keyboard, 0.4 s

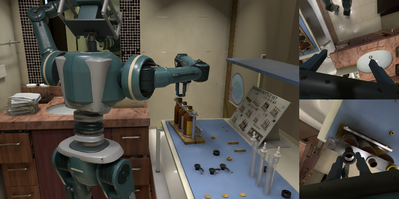R 186 385 1446, 0 100 0, 76 0 -65, 35. L -308 48 1437, 0 100 0, -90 0 43, 110. Base. Camera 1462, 0 28 96, 100 0 0

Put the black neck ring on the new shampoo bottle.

R> d1 f5 x4
